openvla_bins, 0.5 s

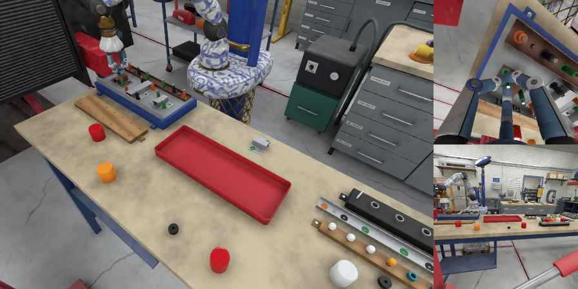R -436 -332 1092, -5 70 71, 80 45 -39, 4, tips 0 -7 145, 10 -2 144, -9 9 146. Base. Camera 611, 5 -70 -71

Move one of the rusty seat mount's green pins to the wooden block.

128 118 118 128 129 129 8 128 122 133 131 138 136 122 127 132 128 128 128
